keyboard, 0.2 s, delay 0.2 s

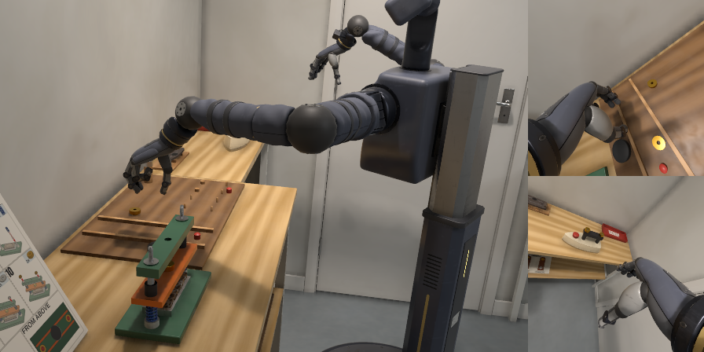R 239 341 2043, 0 100 0, -77 0 63, 96, tips 15 -12 123, 21 106 124, 4 106 125, -13 107 122, -28 104 102. L -240 488 1250, 1 100 2, 99 -1 -16, 45, tips 15 -17 124, 23 -76 125, 6 -77 125, -10 -40 66, -21 -39 59. Base. Camera 621, 2 33 94, 100 -6 0

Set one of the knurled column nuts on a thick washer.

L> a17 f21 w34 k1 e5
